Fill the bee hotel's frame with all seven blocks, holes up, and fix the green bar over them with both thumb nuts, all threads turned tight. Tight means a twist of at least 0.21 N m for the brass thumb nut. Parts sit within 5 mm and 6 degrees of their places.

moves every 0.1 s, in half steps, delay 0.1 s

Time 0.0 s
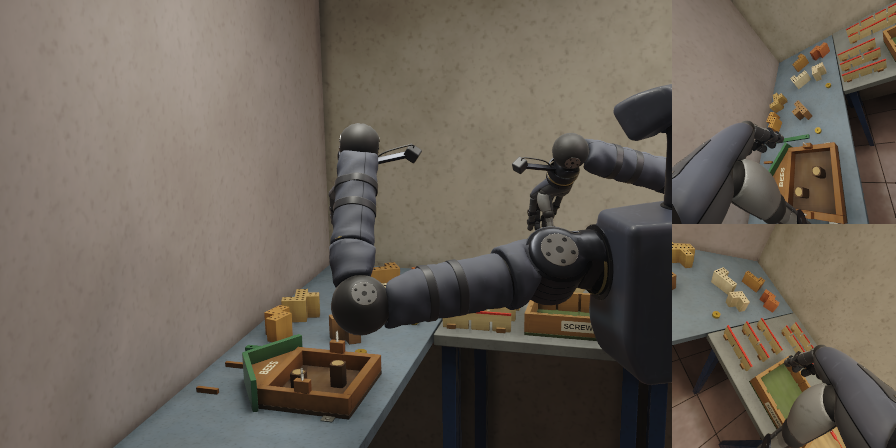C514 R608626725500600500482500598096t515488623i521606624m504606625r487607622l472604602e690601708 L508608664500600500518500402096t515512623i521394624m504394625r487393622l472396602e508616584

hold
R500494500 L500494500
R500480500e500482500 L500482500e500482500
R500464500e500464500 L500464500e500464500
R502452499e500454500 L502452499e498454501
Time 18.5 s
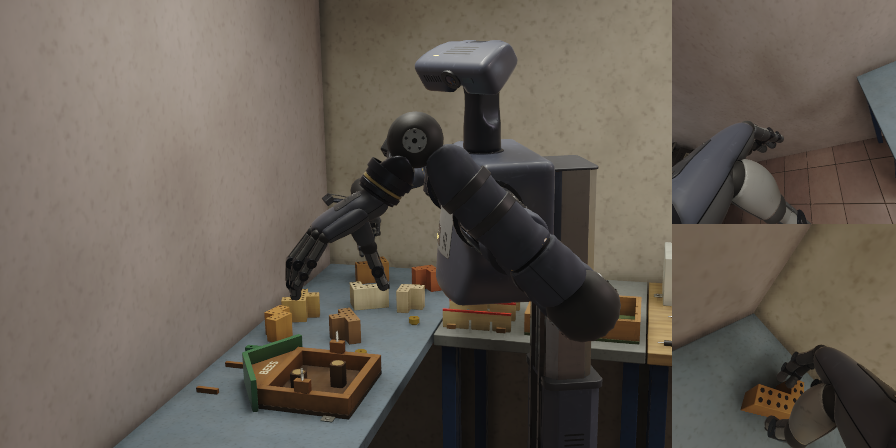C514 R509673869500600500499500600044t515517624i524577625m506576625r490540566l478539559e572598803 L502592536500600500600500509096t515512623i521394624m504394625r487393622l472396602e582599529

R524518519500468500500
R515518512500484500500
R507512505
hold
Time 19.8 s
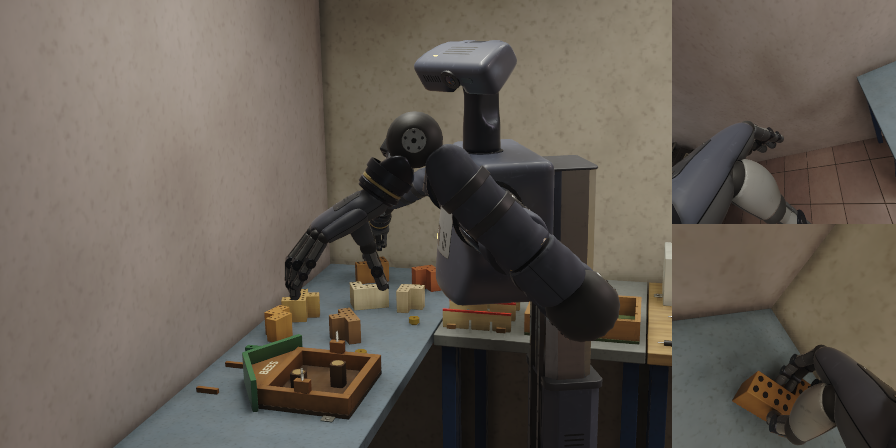C514 R514683872500600500479500598031t515524624i524569625m506569625r490540566l478539559e575600802 L502592536500600500600500508096t515512623i521394624m504394625r487393622l472396602e582599529

Rt500499500m501500500
Rt500503499i500499500m500498499
Rt501514497i499496499m500494498r500501498l501500499
Rt502523494i499492498m499490496r500500497l501500497
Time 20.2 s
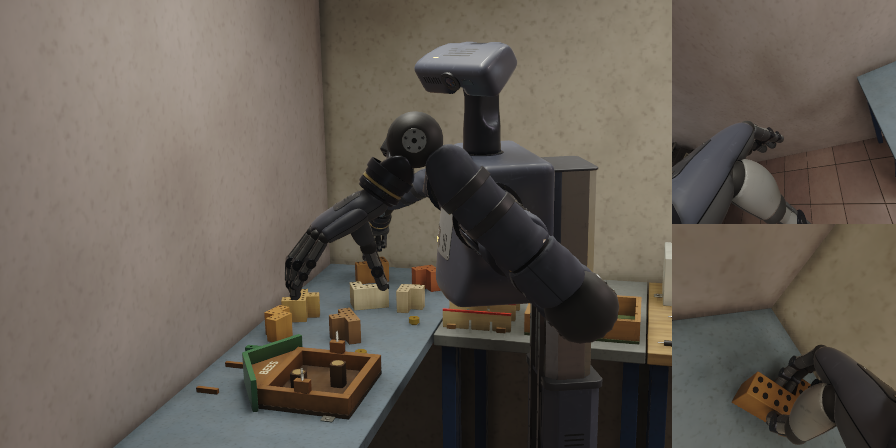C514 R514684872500600500480500598029t515523624i524567626m506567626r490540566l478539559e575600802 L502592536500600500600500508096t515512623i521394624m504394625r487393622l472396602e581599528

R500494500t502525493i499490497m499488496
R500472500t502524492i499488496m500487495r500500497
R501446497500496500500r500500497l501501498
R499428494500476500500m500487495l501501498
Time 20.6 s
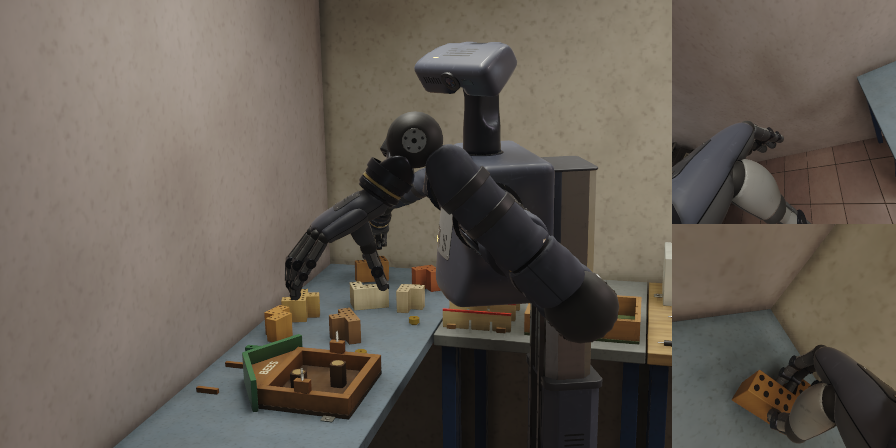C514 R514681872500600500480500598026t516526624i524567625m506567626r490540563l479539556e576600802 L502592536500600500600500509096t515512623i521394624m504394625r487393622l472396602e581599528

R499420489500456500500r500500497l500501498
R497422477500446500500
R492430463501442502500r500501497l500500498
R489446449500440500500e544500481
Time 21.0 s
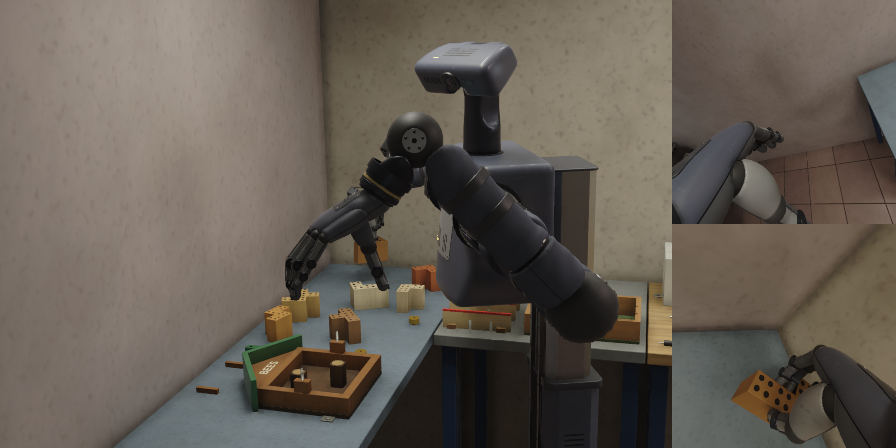C514 R513665869500600500454500589026t516526624i524566625m507567625r490540559l479540554e586597799 L502592536500600500600500509096t515512623i521394624m504394625r487393622l472396602e581599528

R487462437500440500500r500501498l500501498e538512482
R483478428500440500500
R483490425500440500500
R484496422500440500500r500501499l500501499
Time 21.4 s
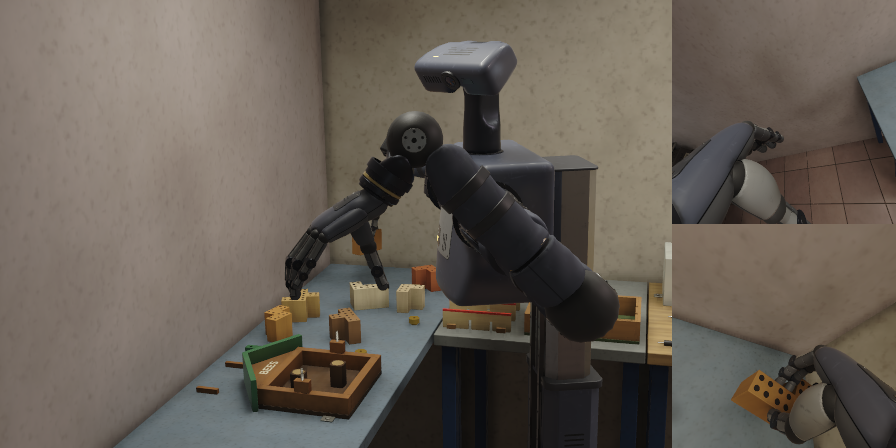C514 R511657856500600501420500561026t516526624i524566625m507567625r490541557l478541552e594598796 L502592536500600500600500508096t515512623i521394624m504394625r487393622l472396602e581599528

R484500422500440500500
R482500423500440500500
R482502423499440498500r499502499
R484502422499440498500e494520501
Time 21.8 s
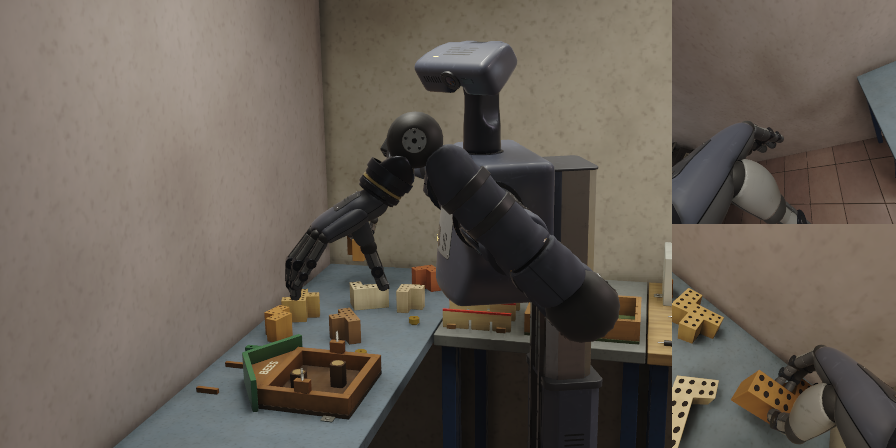C514 R507656840500600501402499520026t516526624i524566625m507567625r490542556l478542551e597601794 L502592536500600500600500509096t515512623i521394624m504394625r487393622l472396602e581599528

R484500422500440500500e490520503
R485500424498440501500e487516505
R482500423499440498500e480512508
R482500423499442498500
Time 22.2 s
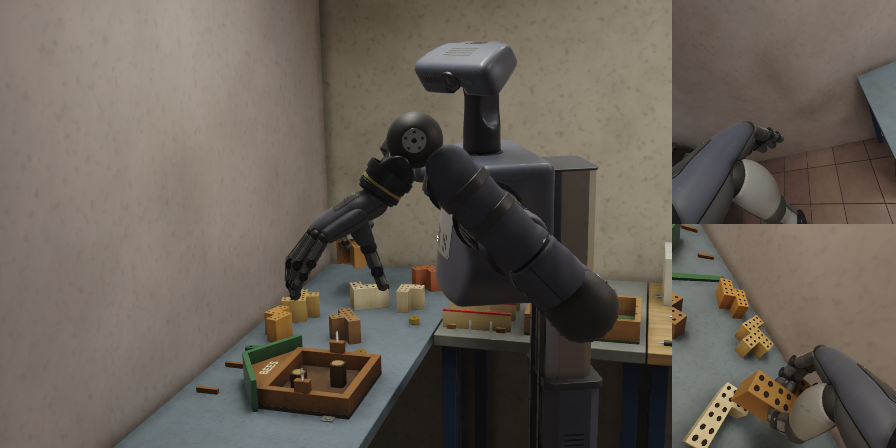C514 R504656823499600501403500476026t516526624i524566625m507567625r490543556l478542551e596605794 L502592536500600500600500509096t515512623i521394624m504394625r487393622l472396602e581599528

R482500423500442500500
R485500424500440500500
R485500424500440500500
R485498424497442499500
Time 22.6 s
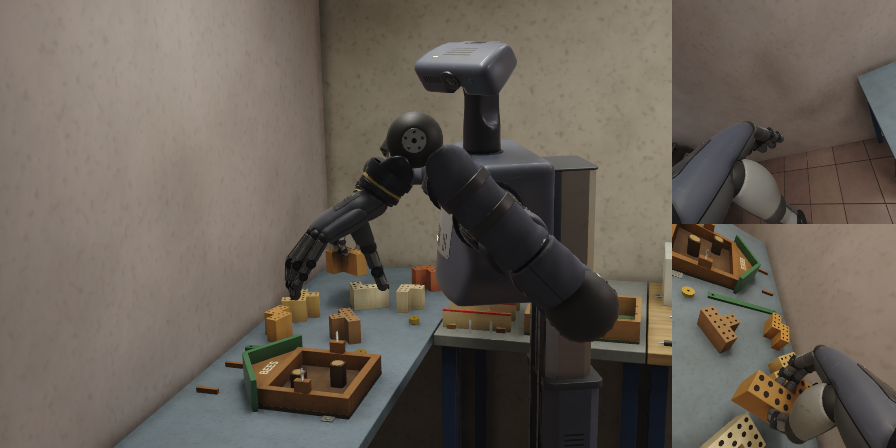C514 R500656807499600502423500436026t516526624i524566625m507567625r490543556l478542551e590605796 L502592536500600500600500508096t515512623i521394624m504394625r487393622l472396602e581599528

R484498422499442498500
R482500423500442500500
R482500423500442500500e446492517
R483500425500442500500e439490516
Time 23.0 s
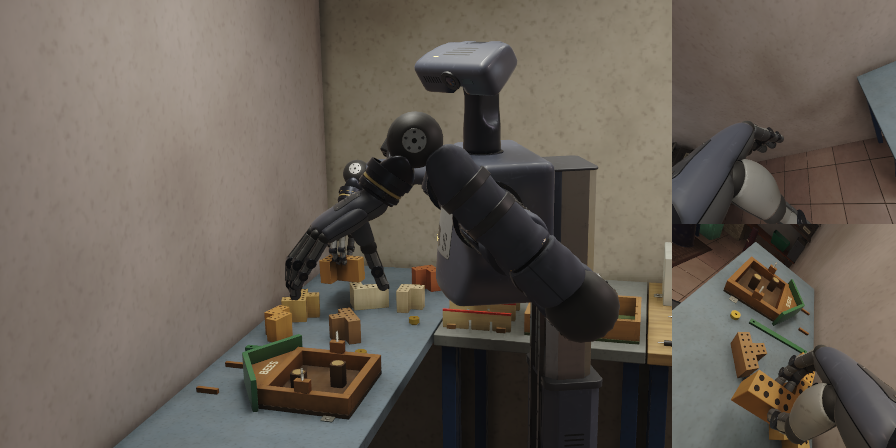C514 R497656790499600501458501409026t516526624i524566625m507567625r490543556l478542551e581603800 L502592536500600500600500509096t515512623i521394624m504394625r487393622l472396602e581599528

R485498424500442500500e438486515
R485498424498442501500e428480513
R485500424497440499500e424480510
R482500423499440498500
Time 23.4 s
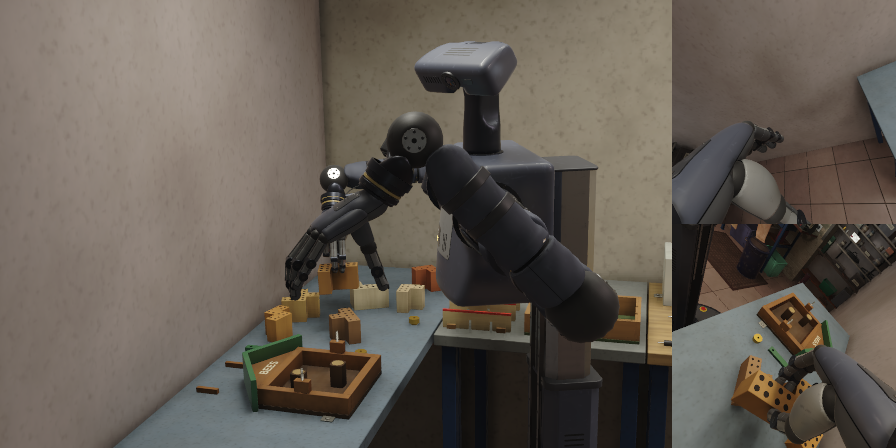C514 R493656774498600501501501400026t516526624i524566625m507567625r490543556l478542551e567600803 L502592536500600500600500509096t515512623i521394624m504394625r487393622l472396602e581599528

R482498423500442500500
R483500425500442500500
R485498424498442501500
R484498422498442501500
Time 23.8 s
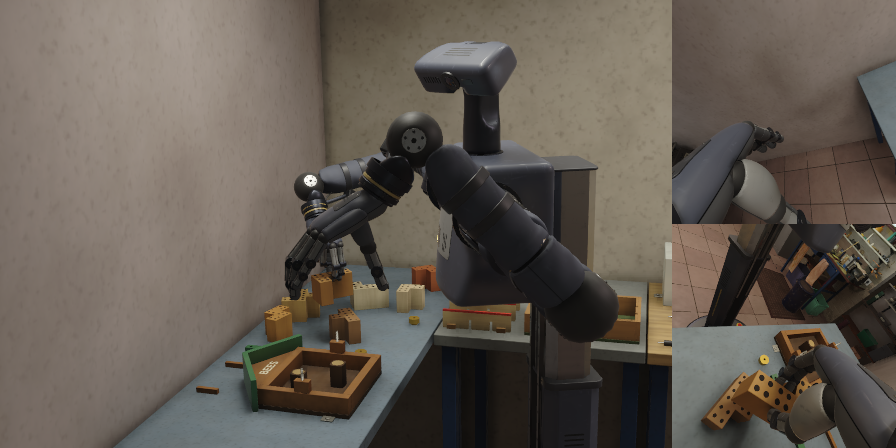C514 R490657757499600500544501410026t516526624i524566625m507567625r490543556l478542551e548594804 L502592536500600500600500509096t515512623i521394624m504394625r487393622l472396602e581599528

R484500422500442500500
R482498423500442500500
R483498425500442500500e397474455
R485498424500442500500e399472445
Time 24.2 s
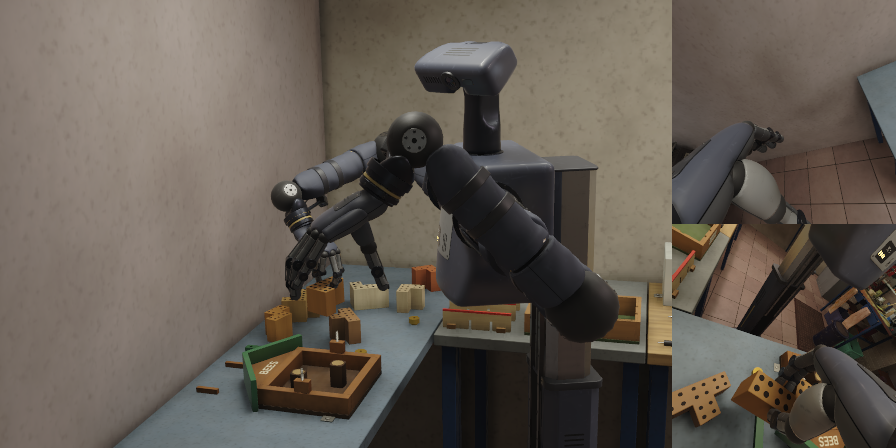C514 R486657740499600500578500438026t516526624i524566625m507567625r490543556l478542551e525589798 L502592536500600500600500509096t515512623i521394624m504394625r487393622l472396602e581599528

R485500424498442501500e399478433
R482500423497442499500
R482498423497442499500
R485498424500442500500t503524493
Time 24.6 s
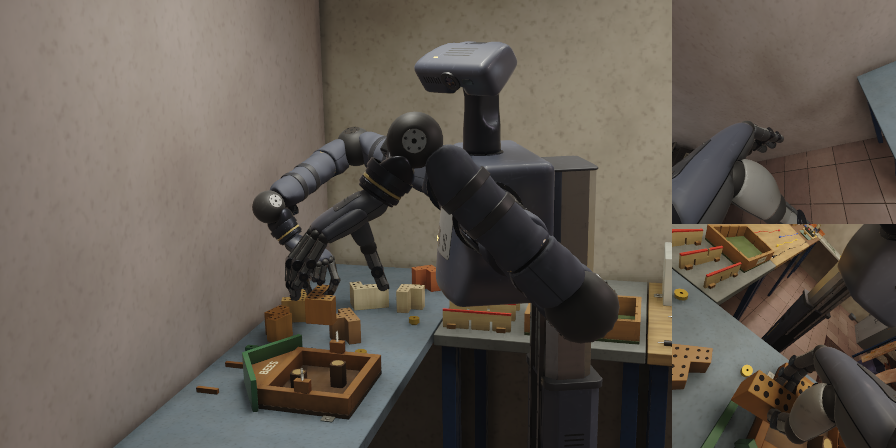C514 R483657724500600499597500477026t516526624i524566625m507566625r490543556l478542551e504584784 L502592536500600500600500509096t515512623i521394624m504394625r487393622l472396602e581599528

R483498425501442502500
R485500424500442500500e434490404
R484500422498442501500
R482498423498440501500
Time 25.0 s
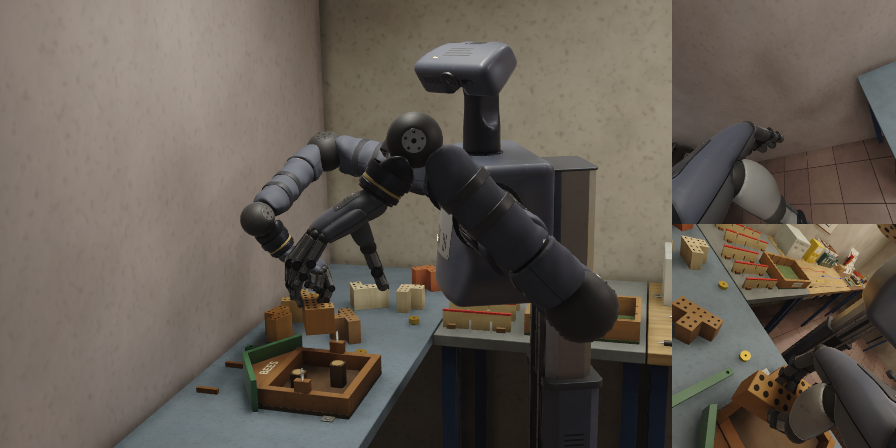C514 R479657707501600499598500521026t516526624i524566625m507566625r490543556l478542551e487583764 L502592536500600500600500509096t515512623i521394624m504394625r487393622l472396602e581600528

R485498429500444500500
R493498456500466500500
hold
hold
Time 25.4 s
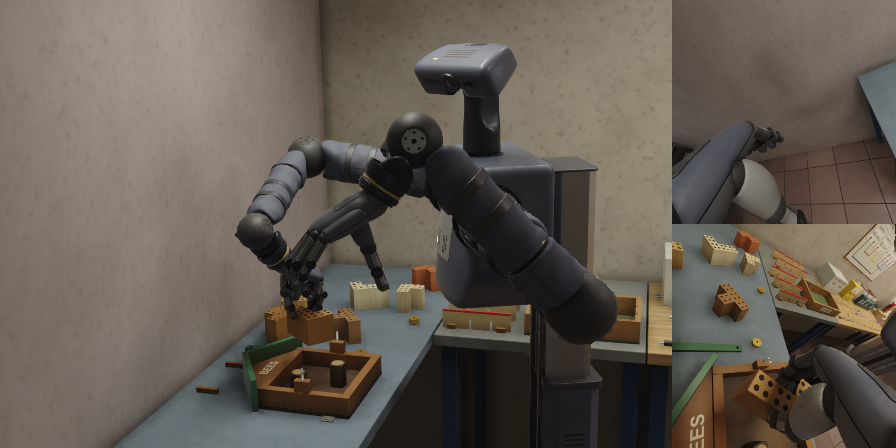C514 R476656693501600499583500556026t516526624i524566625m507566625r490543556l478542551e479584746 L502592536500600500600500509096t515512623i521394624m504394625r487393622l472396602e581600528

R500500504
R498500496500496500500
R492500468500476500500e487494453
R487500437500454500500e480494418
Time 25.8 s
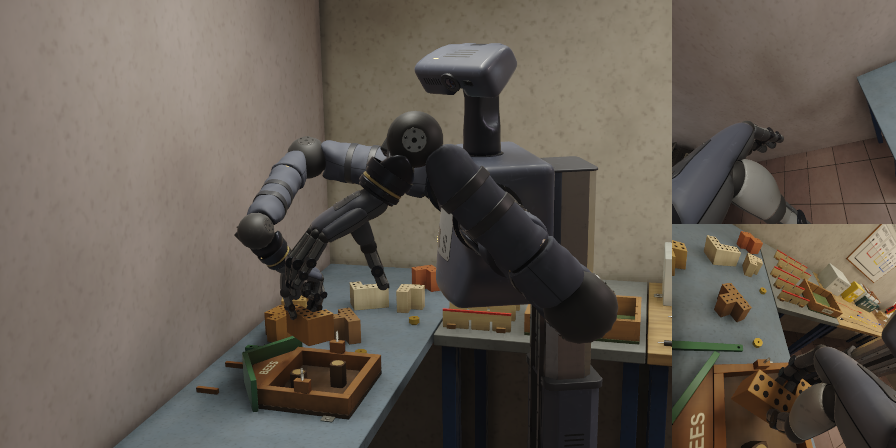C514 R476657693501600498582500557026t516526624i524566625m507566625r490543556l478542551e479584746 L502592537500600500600500508096t515512623i521394624m504394625r487393622l472396602e581600528

R484502422500442500500e481500404
R484508422500440500500e487506403
R486516430500444500500e493512409
R487524441500450500500e498514422
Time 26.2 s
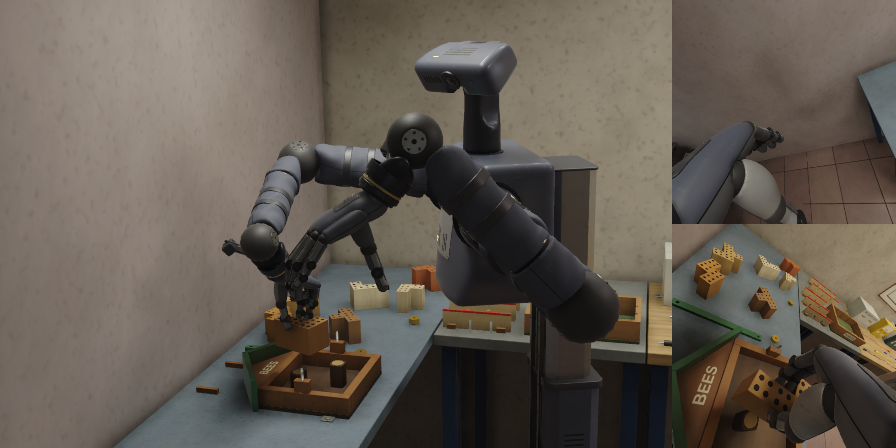C514 R473658678502600499554500584026t516526624i524566625m507566625r490543556l478542551e475583727 L502592536500600500600500509096t515512623i521394624m504394625r487393622l472396602e581599528

R492530459498466501500
R495530478498484501500
R499518494
R500506500
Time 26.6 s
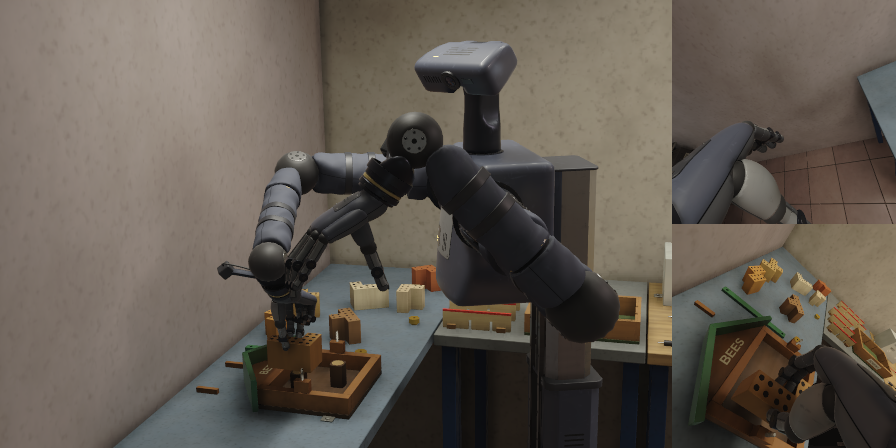C514 R471664669503600500531500595026t516526624i524566625m507566625r490543556l478542551e475587715 L502592536500600500600500509096t515512623i521394624m504394625r487393622l472396602e581599528

hold
hold
R501500502497498499500
R501504502496496497500
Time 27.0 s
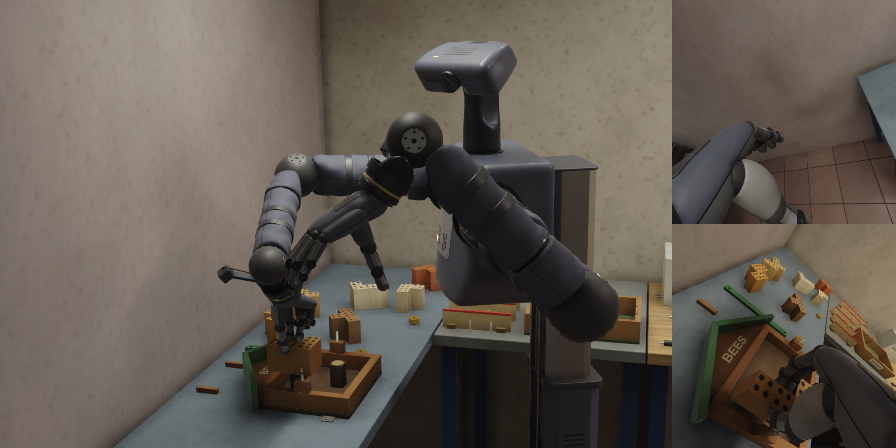C514 R471665669502600499531500595026t516526624i524566625m507566625r490543556l478542551e475588715 L502592536500600500600500508096t515512623i521394624m504394625r487393622l472396602e581599528

R501514502
R501524502500498500500
R502526504
R504524503t501524492i498489497
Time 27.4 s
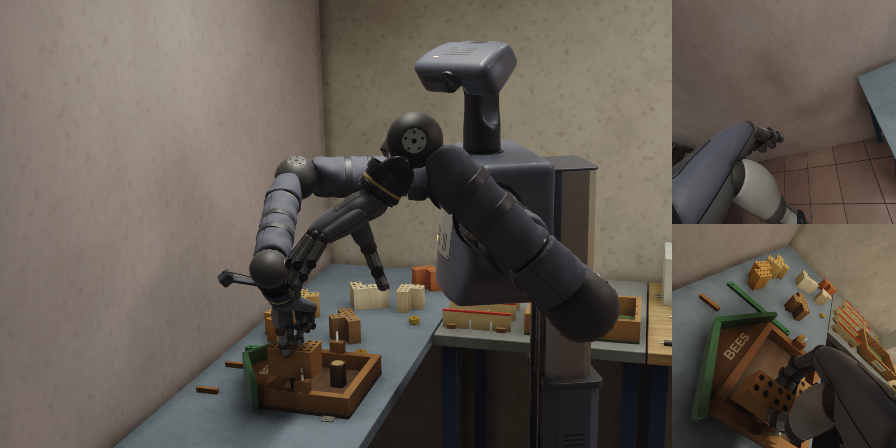C514 R471668669503600498528501596026t516526624i524566625m507566625r490543556l478542551e475590715 L502592536500600500600500509096t515512623i521394624m504394625r487393622l472396602e581599528

R504524503
R503526501
R498526501
R496526500e501510488
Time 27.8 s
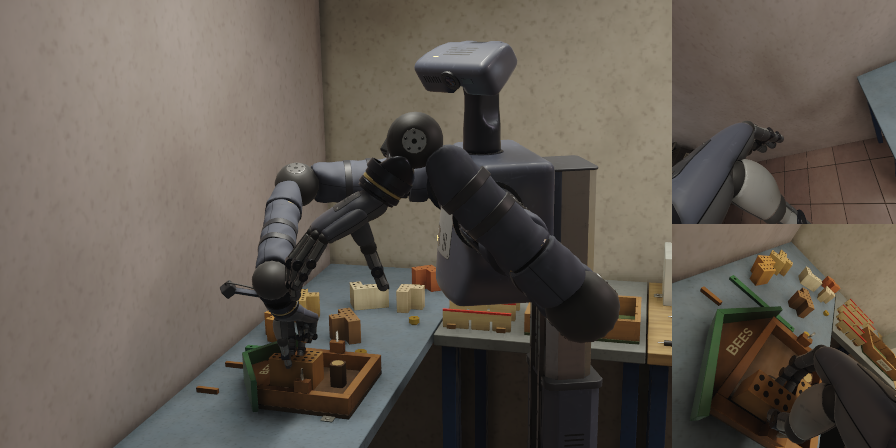C514 R472673669503600498528501596026t516526624i524567625m507566625r490543556l478542551e475593715 L502592536500600500600500509096t515512623i521394624m504394625r487393622l472396602e581599528

R495524498
R497520499
R500514500
R500508500
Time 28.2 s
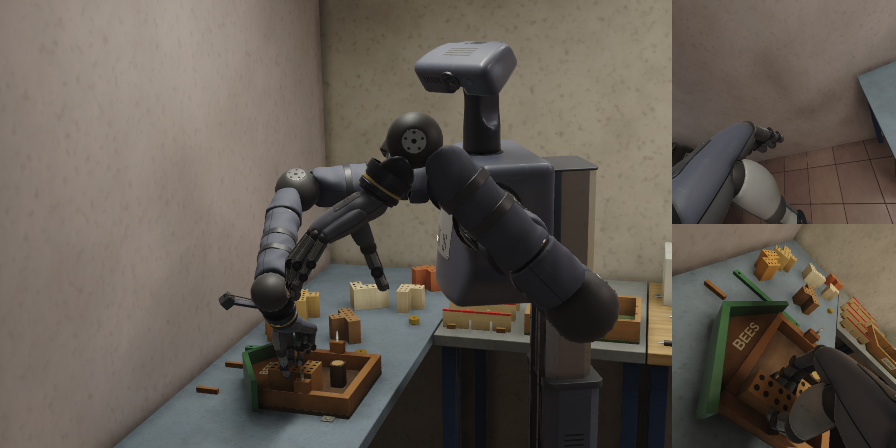C514 R471679669503600498528501596026t516526624i524567625m507566625r490543556l478542551e475596713 L502592536500600500600500509096t515512623i521394624m504394625r487393622l472396602e581599528

hold
R500500500
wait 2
R500502500t500512497i499494499m499493498
Rt501500500i500499500m500499500
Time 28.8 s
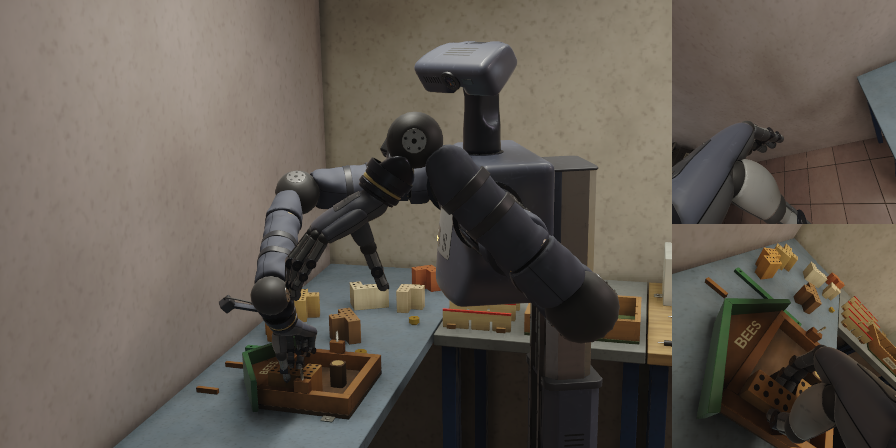C514 R471680669503600498528501596026t516526624i524567625m507566625r490543556l478542551e475597713 L502592536500600500600500508096t515512623i521394624m504394625r487393622l472396602e581599528

Rt500499500i500502500m500501500
R501498502499502498500t500498500i500503500m500503500
R498484510499510498500t500497500i500505500m500504500
R497472520500522500500t500493500i500508500m500509500r500499502l500499501
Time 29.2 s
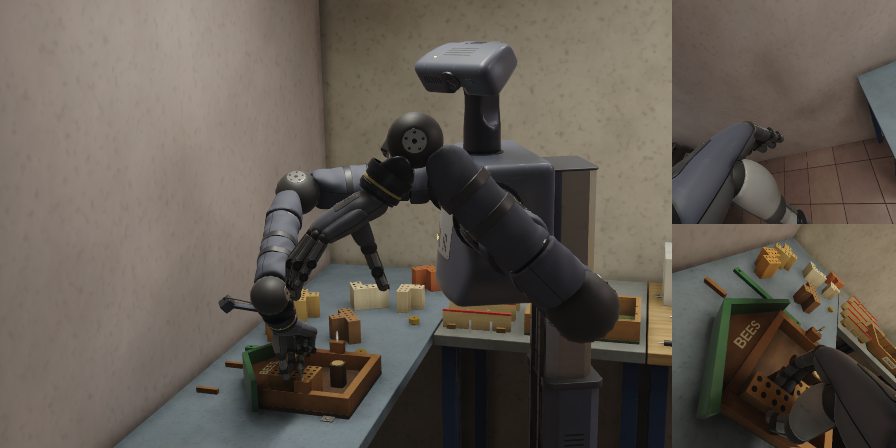C514 R471679669504600498530501596031t516523624i524569625m506569626r490543556l478542551e475597713 L502592536500600500600500509096t515512623i521394624m504394625r487393622l472396602e581599528

R493470535501538502500t499485500i500515500m500516500r501496503l501498504
R494476548500552500500t499480500i500521500m500522499r500499505l500499503e498490562
R493484556500558500500r500499504l501498505e501492572
R491492557500560500500r500500507l500500503e504494568
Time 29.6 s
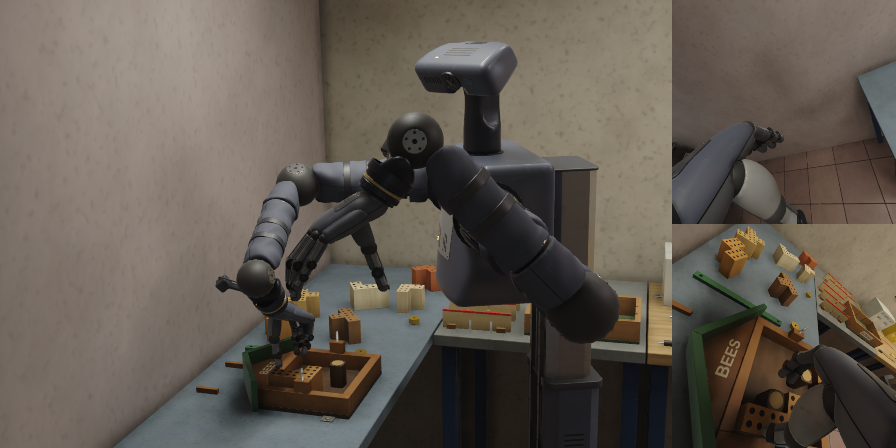C514 R470674677502600497558501582066t515507625i524587626m506588626r490541559l478541554e475594722 L502592536500600500600500509096t515512623i521394624m504394625r487393622l472396602e581599528

R491496557500560500500r500499505l500500503
R491498557500558500500r500500504l500500502
R492500558500558500500
R491498557500558500500r500500501
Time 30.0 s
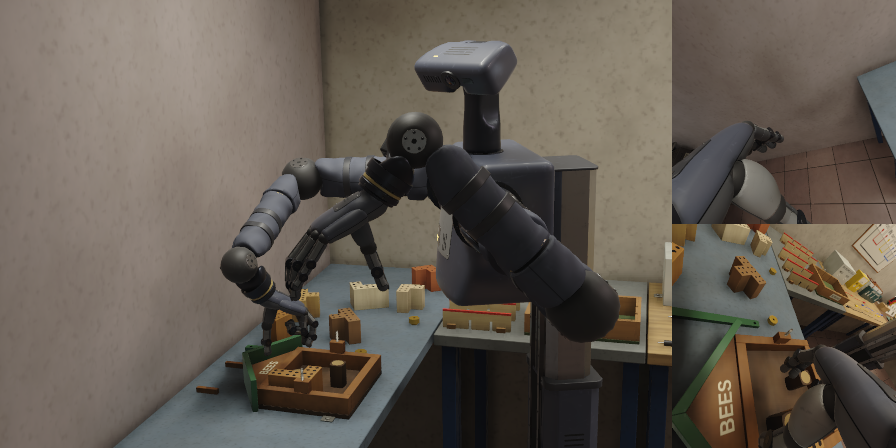C514 R468673689501600497587501549077t515501624i524593625m506593625r490540565l478540558e476594738 L502592536500600500600500509096t515512623i521394624m504394625r487393622l472396602e582599529

R491500557502558499500l501500501e523498569 Le502500499
R491500557502558499500e525494568
R491500557500558500500e530496570
R491498557500558500500l500499501
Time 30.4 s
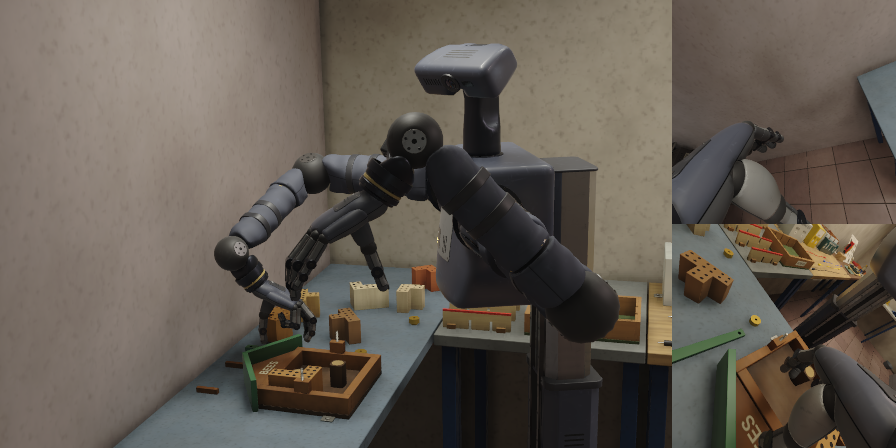C514 R466673702499600497600501507077t515501624i524593625m506593625r490540566l479540559e481594754 L502592536500600500600500509096t515512623i521394624m504394625r487393622l472396602e581599528

R491500557500558500500
R493502556500560500500
R491500557500560500500e544498563
R491498557502558499500
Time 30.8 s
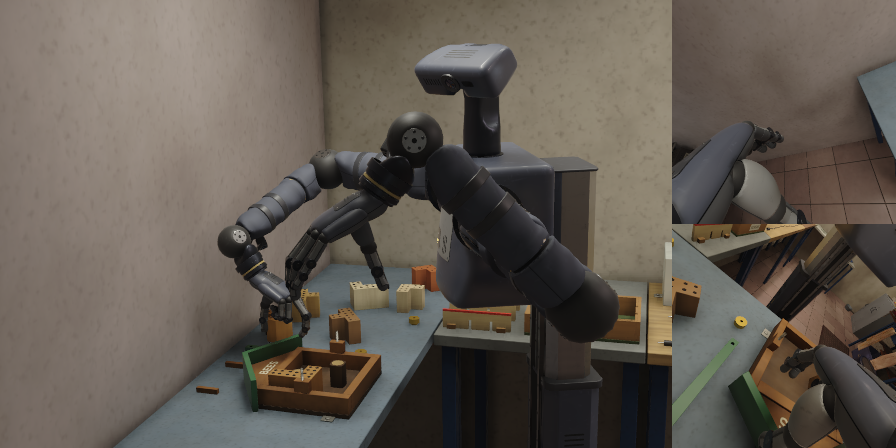C514 R464673714498600498593501463077t515501624i524593625m506593625r490540566l478539560e490595769 L502592536500600500600500509096t515512623i521394624m504394625r487393622l472396602e581599528

R491500557502558499500
R493502556500558500500
R491500557500558500500
R491500557500558500500e554496546
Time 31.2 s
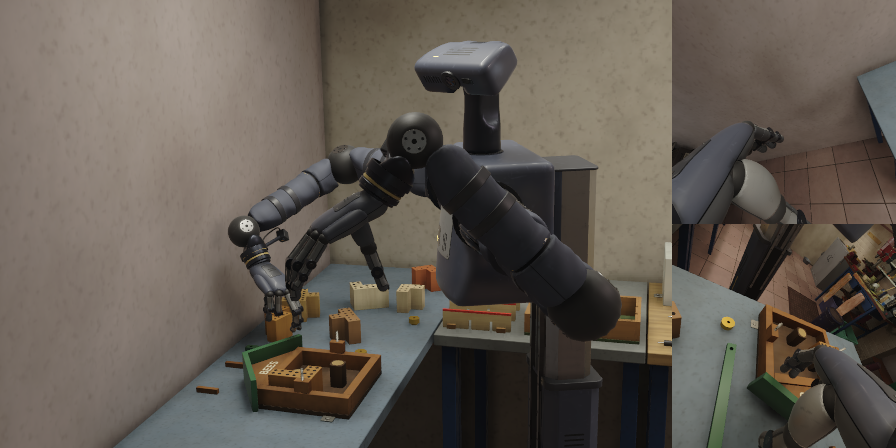C514 R462673726498600499568501427077t515501624i524593625m506593625r490540566l478539560e500595781 L502592536500600500600500509096t515512623i521394624m504394625r487393622l472396602e582599529

R491500557500558500500e554492544 Le496502500
R491498557500558500500e557496540
R491500557500558500500e558500537
R491500557500558500500e559498535
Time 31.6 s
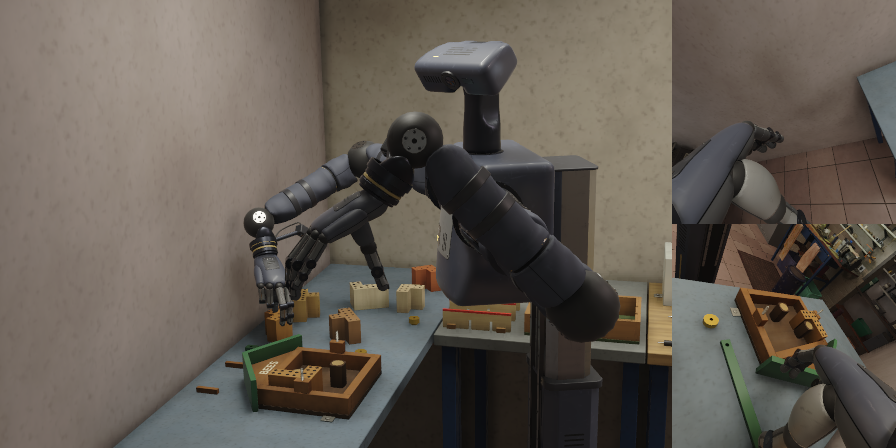C514 R460673738499600500530500405077t515501624i524593625m506593625r490540566l478539560e512594791 L502592536500600500600500508096t515512623i521394624m504394625r487393622l472396602e582599529

R493500556500558500500e556498529
R490500555500558500500
R491502557500558500500
R492506554500558500500
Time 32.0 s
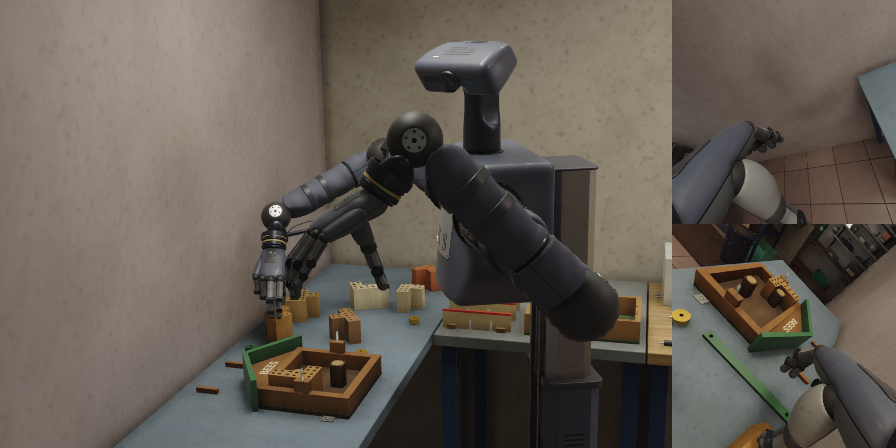C514 R458673751499600500486500401077t515501624i524593625m506593625r490540566l478539560e524594797 L502592536500600500600500508096t515512623i521394624m504394625r487393622l472396602e582599528

R491508552500556500500
R492510549498552501500
R494516537498536501500
R497518524500518500500
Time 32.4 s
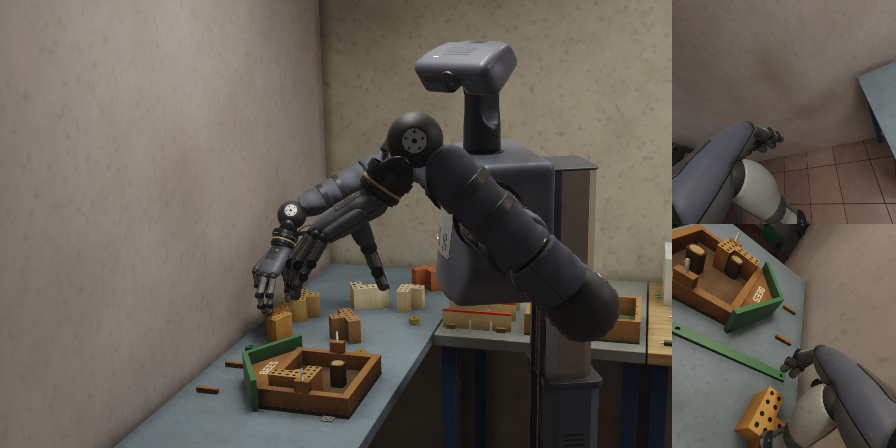C514 R456675761500600500449499414077t515501624i524593625m506593625r490540566l478539560e535594801 L502592536500600500600500508096t515512623i521394624m504394625r487393622l472396602e582599528

R499514512502508499500
hold
hold
hold
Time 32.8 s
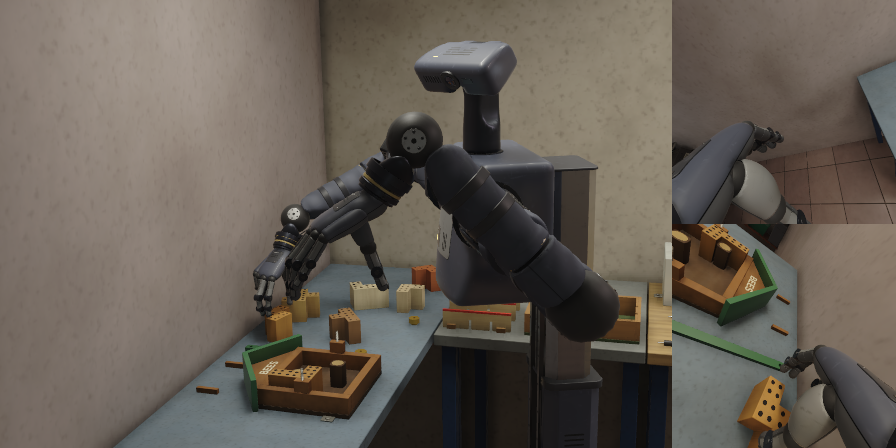C514 R456677764500600500444500417077t515501624i524593625m506593625r490540566l478539560e536595801 L502592536500600500600500509096t515512623i521394624m504394625r487393622l472396602e582599528

R499514498t500505500i500495500m500495500
R499530498
R499532498i500495500m500495500
R500524500t500504500i500495500m500495500
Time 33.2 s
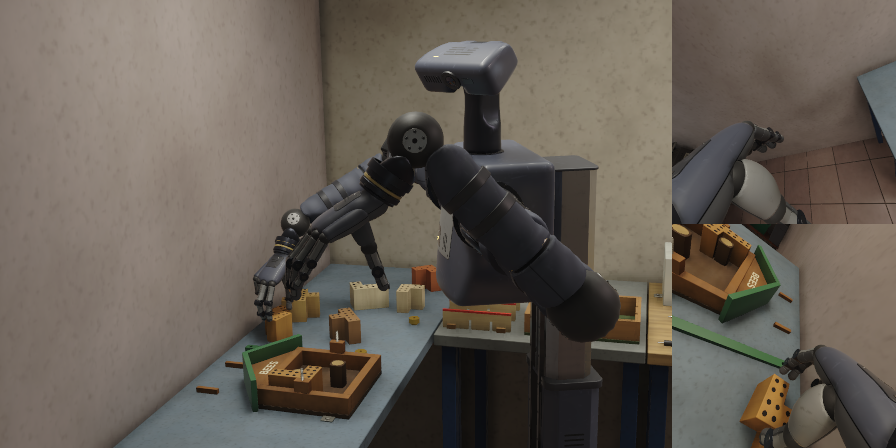C514 R456681763500600500444500417069t515505624i524588625m506589625r490540566l478539560e534595801 L502592536500600500600500509096t515512623i521394624m504394625r487393622l472396602e582599529

R500514500t500504500i500495500m500495500
Rt500504500i500495500m500495500
Rt500504500i500495500m500495500
Rt500501500i500499500m500500501
Rt500510500i500496500m500497500r500500499l501500499
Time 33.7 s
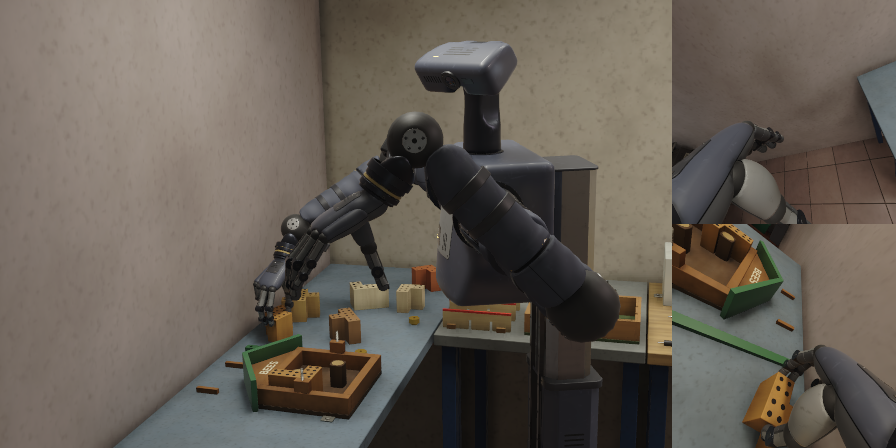C514 R456684763500600500444500417061t515508624i524583625m506583625r490540566l478539560e533596800 L502592536500600500600500509096t515512623i521394624m504394625r487393622l472396602e582599529

Rt501520498i499492499m500492498r500500497l501500497
R500500500t501526496i499488499m500488497
R500496500t502524497r500500497
R500474500t502525496i499485499m499486498r500500497l501501497
R500446500500496500500
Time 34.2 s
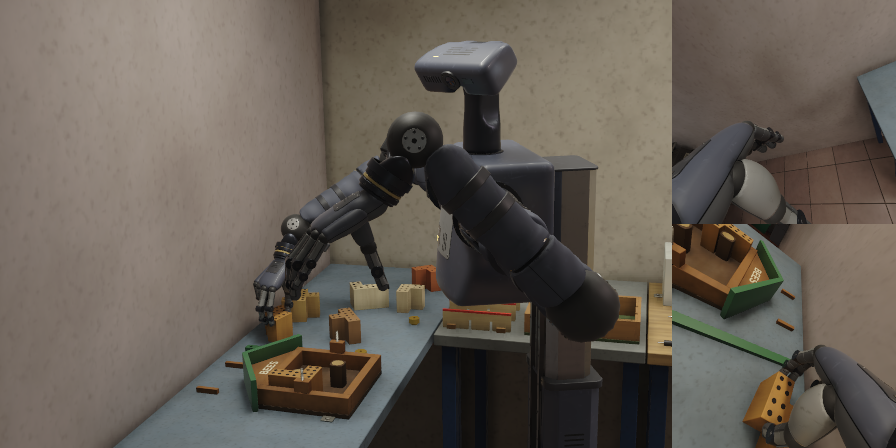C514 R456684763500600500444500417058t515511624i524583625m507583625r490540563l479539557e533596801 L502592536500600500600500509096t515512623i521394624m504394625r487393622l472396602e582599528

R499420498500482500500r500500497
R503404496500466500500t501526496m500487497r500500497l500500498
R509402486500452500500
R516410474500446500500i499487498r500501497l500500498e487482498 Le499500498
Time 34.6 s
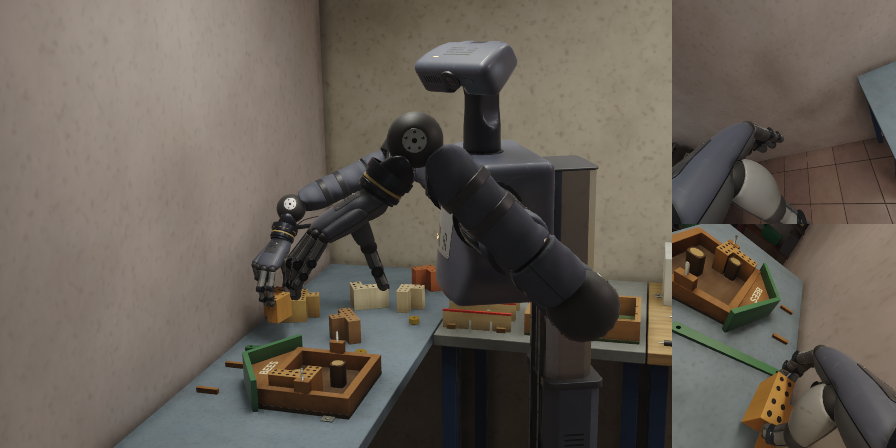C514 R456668763500600500455500410058t515510624i523582626m506582625r490540560l479540554e536594802 L502592536500600500600500509096t515512623i521394624m504394625r487393622l472396602e582599528

R528426454500442500500
R539442437500440500500
R549466425500440500500i499487499r499501499l500501499
R552484419500442500500
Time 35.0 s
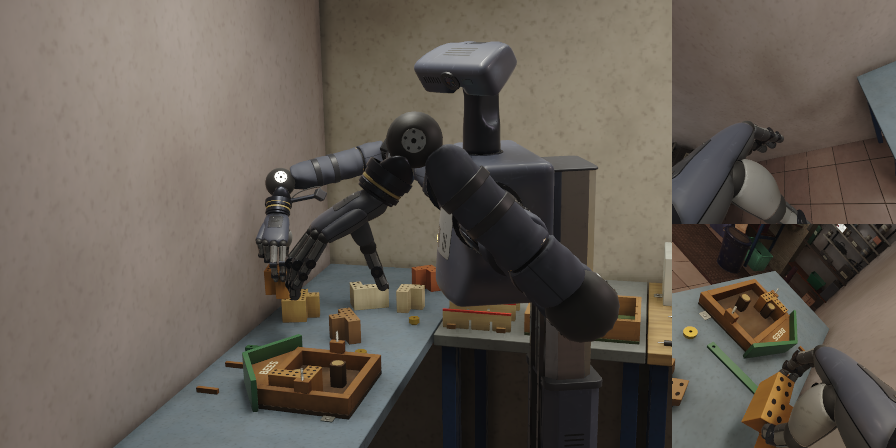C514 R461652754499600500496500400057t515510624i523582625m506582625r490541557l479540552e533591801 L502592536500600500600500509096t515512623i521394624m504394625r487393622l472396602e581599528

R553496416500442500500
R553500416500442500500r500501499l500501499e457486482
R553500416500442500500
R554498418497444499500
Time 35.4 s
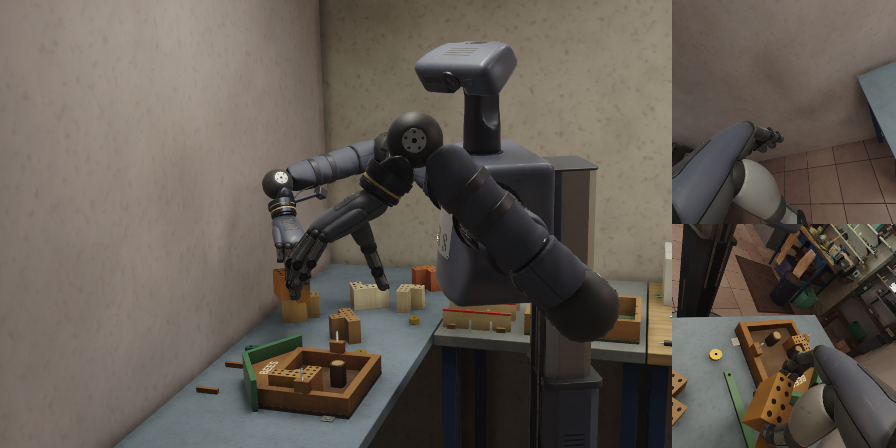C514 R473650736498600500539501408058t515510624i523582625m506582625r490541557l478541551e526589798 L502592536500600500600500509096t515512623i521394624m504394625r487393622l472396602e581599528

R554500418497444499500
R552502419500442500500
R552508419500442500500e424492450
R549520420498444501500e422494442
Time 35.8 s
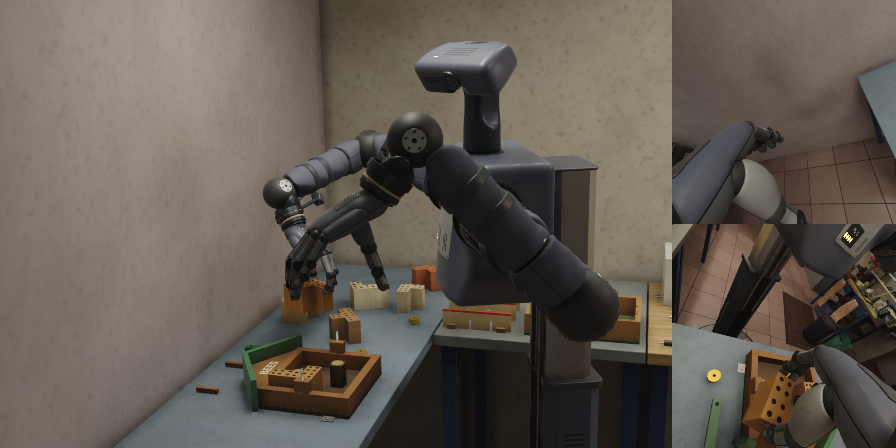C514 R485651718498600499574501433058t515510624i523582625m506582625r490542556l478542551e513588791 L502592536500600500600500509096t515512623i521394624m504394625r487393622l472396602e582599528

R542542433497448499500e428506441 Le500502500
R533556451497456499500e440518446
R519552472500474500500
R508540489
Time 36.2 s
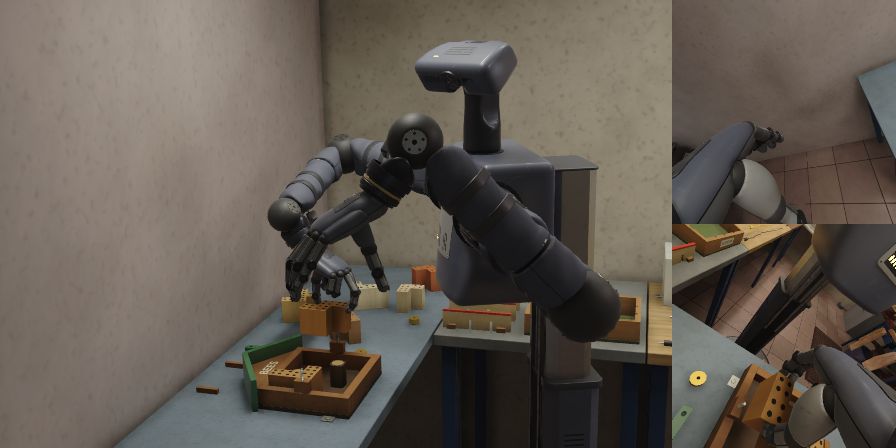C514 R494659704499600498594500466058t515510624i523582625m506582625r490542556l478542551e498589779 L502592536500600500600500509096t515512623i521394624m504394625r487393622l472396602e582599529

R502522499
hold
hold
R500498500
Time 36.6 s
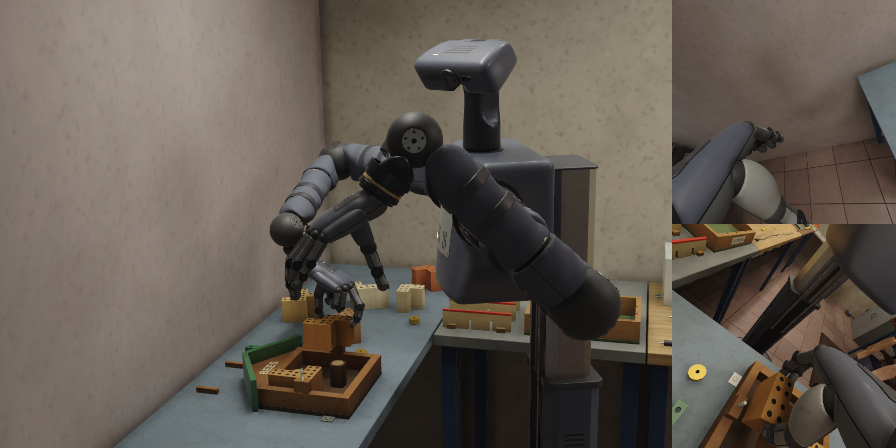C514 R495664703499600498595500470058t515510624i523582625m506582625r490542556l478542551e496591776 L502592536500600500600500509096t515512623i521394624m504394625r487393622l472396602e582599529

R500500500
R500504500
R502508499
R502516499501502502500
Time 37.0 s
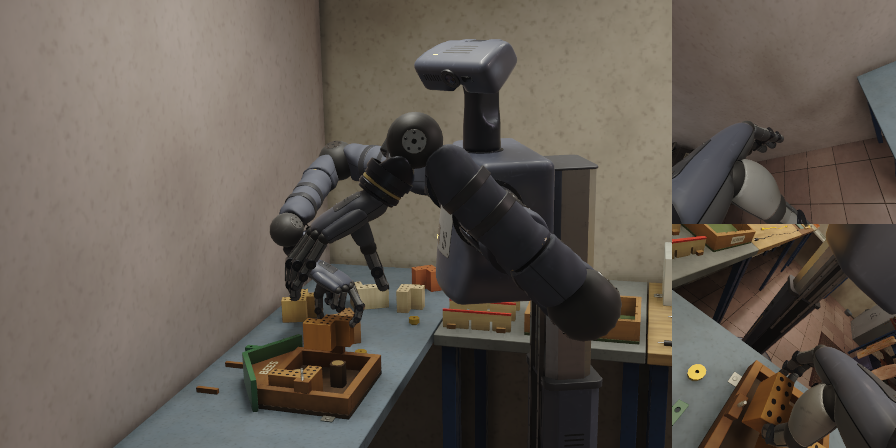C514 R494665702499600498595500470058t515510624i523582625m506582625r490542556l478542551e496591777 L502592536500600500600500509096t515512623i521394624m504394625r487393622l472396602e582599529

R502524499
R502526499500500500500
R503524496
R503524496
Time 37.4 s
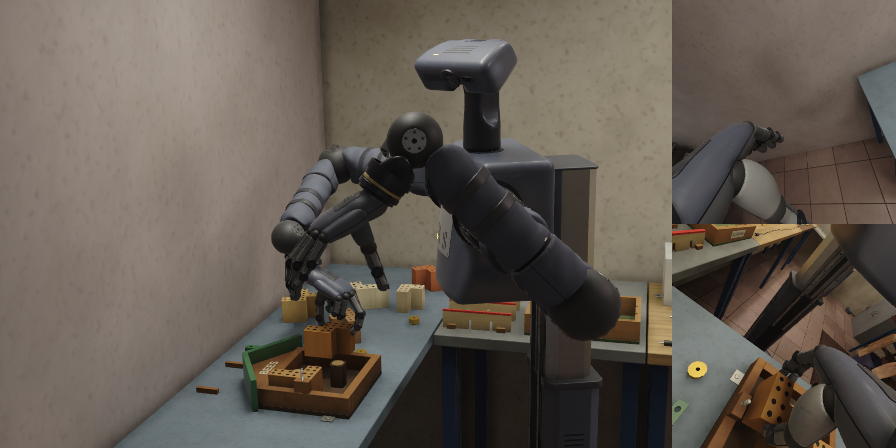C514 R495669702499600498595501469058t515510624i523582625m506582625r490542556l478542551e495594776 L502592536500600500600500509096t515512623i521394624m504394625r487393622l472396602e582599529

R502524499
R501530502
R502532504
R502530504e498510496
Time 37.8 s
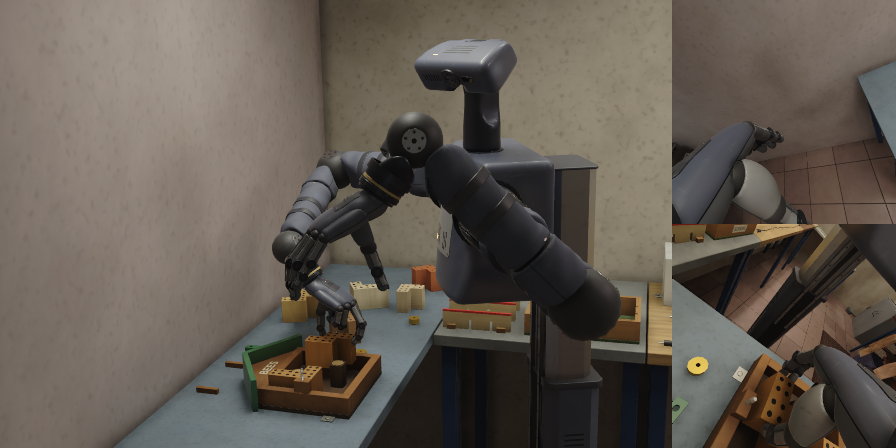C514 R495675702499600498595500469058t515510624i523582625m506582625r490542556l478542551e494597775 L502592536500600500600500509096t515512623i521394624m504394625r487393622l472396602e582599529

R502524504e497506495
R501514502
R500508500
hold
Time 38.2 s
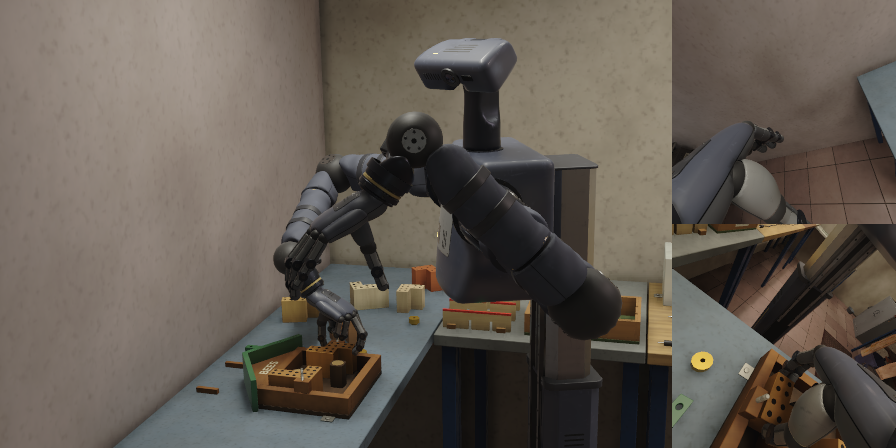C514 R495681702499600498595500469058t515510624i523582625m506582625r490542556l478542551e494599774 L502592536500600500600500509096t515512623i521394624m504394625r487393622l472396602e582598529

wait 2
R500500500t500514499i500493500m500494499
R500502500t499500500i500499500m500499500
Rt500498500i500501500m500501500
R502494504t500498500i500503500m500503500
R502474512t500497500i500504500m500504500
